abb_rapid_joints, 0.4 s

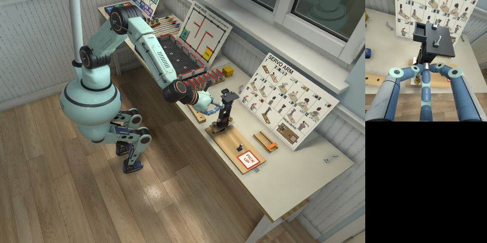R joints 71 34 87 78 57 -10, 372 -548 947, 80 -9 -60, -22 -96 -15, 6, tips 0 -14 146, 13 8 146, -4 2 141. Torso joints 145. Base. Camera -124 -1177 1734, 30 59 -75, 90 -43 2
MoveAbsJ [70.8,34.0,86.9,78.3,57.1,-9.5], vmax, fine, tool0;
g_MoveTo 6.5;
Set_thumb [0.0,-14.2,145.9];
Set_index [13.2,7.9,145.7];
Set_middle [-3.5,2.1,141.4];
Set_torso [145.4];
Set_base [0.0,0.0,0.0];

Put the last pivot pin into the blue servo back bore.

MoveAbsJ [70.5,34.0,86.7,78.4,56.9,-9.3], vmax, fine, tool0;
g_MoveTo 0.0;
Set_thumb [-1.0,-1.5,140.0];
Set_index [0.4,-6.1,136.9];
Set_middle [1.9,-0.8,137.7];
Set_base [0.0,-0.1,0.0];
